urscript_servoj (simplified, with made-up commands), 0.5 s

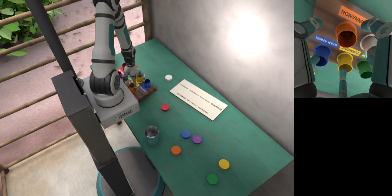R joints -47 32 134 2 14 -25, 302 267 121, 0 0 -100, 33 94 0, 118, tips 0 -70 147, 62 -20 147, 39 53 147, -38 52 147, -62 -20 147. Torso joints 890. Base. Camera -66 -694 1123, 28 59 -76, 86 -51 -9
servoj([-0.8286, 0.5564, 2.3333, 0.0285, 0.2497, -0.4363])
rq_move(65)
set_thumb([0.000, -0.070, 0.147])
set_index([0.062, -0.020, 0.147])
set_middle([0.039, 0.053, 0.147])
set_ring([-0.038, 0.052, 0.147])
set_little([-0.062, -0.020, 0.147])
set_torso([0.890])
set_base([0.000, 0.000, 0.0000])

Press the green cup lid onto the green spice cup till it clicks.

servoj([-0.4789, 0.5100, 2.4679, 0.0045, 0.1643, -0.7618])
rq_move(125)
set_thumb([0.000, -0.054, 0.147])
set_index([0.041, -0.014, 0.147])
set_middle([0.026, 0.036, 0.147])
set_ring([-0.025, 0.034, 0.147])
set_little([-0.042, -0.013, 0.147])
set_base([0.000, 0.000, -0.0003])
